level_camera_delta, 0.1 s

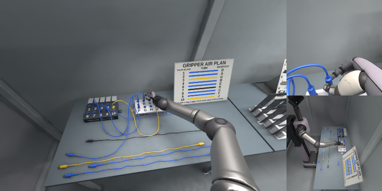R 7 592 560, -78 57 27, 34 1 94, 3, tips 13 29 104, 13 51 105, 6 37 54, -8 35 48. Base. Camera 679, 0 72 70, 100 0 0

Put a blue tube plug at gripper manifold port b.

R499502500500500500497t501505498i501495498m500500501r500500501 B500500500
